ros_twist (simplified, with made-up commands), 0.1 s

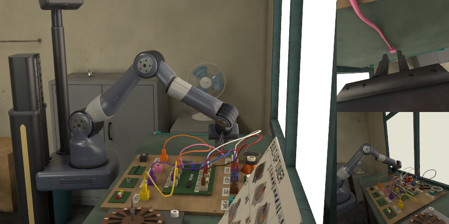R 596 -37 817, 4 74 -67, -100 5 0, 24. Base. Camera 334 -1703 1317, 3 98 -22, 100 -4 -2

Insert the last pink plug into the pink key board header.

twist: {linear: {x: 0.011, y: 0.040, z: -0.047}, angular: {x: 0.00, y: 0.00, z: 0.00}}
gripper: {position: 0.024}
cmd_vel: {linear: {x: 0.000, y: 0.000}, angular: {z: 0.00}}
